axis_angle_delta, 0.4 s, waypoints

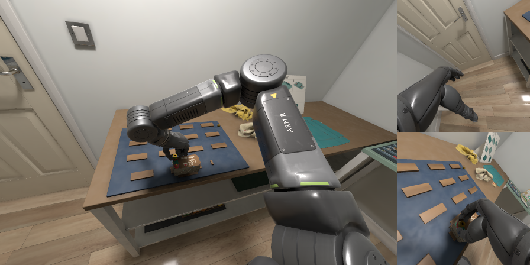R 463 -226 75, 0 0 -100, 6 -100 0, 21, tips 15 29 124, 24 65 126, 7 65 125, -10 41 62, -21 39 57. L 405 450 288, 0 0 -100, -100 0 0, 96, tips 15 12 123, 21 -106 124, 4 -106 125, -13 -107 122, -28 -104 102. Base. Head -38 30. Camera 152 -53 471, 59 -53 -61, -60 -79 11

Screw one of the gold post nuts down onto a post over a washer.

right position: -0.1 0.0 0.0; rotation: 0.01 0.00 1.00 56.4; gripper: 2.1; thumb: 0.0 0.0 0.0; index: 0.0 -0.1 0.0; middle: 0.0 -0.1 0.0; ring: 0.0 0.0 0.3; little: 0.0 0.0 0.3
left position: -0.1 0.0 0.0
